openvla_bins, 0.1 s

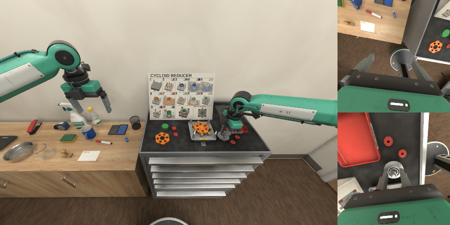R 306 111 614, 0 76 65, 0 65 -76, 34. L -310 -12 470, 0 77 64, 100 -1 1, 110. Base. Camera 530, 0 -76 -64

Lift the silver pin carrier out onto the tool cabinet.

128 128 128 128 128 128 78 128 128 128 128 128 128 255 128 128 128
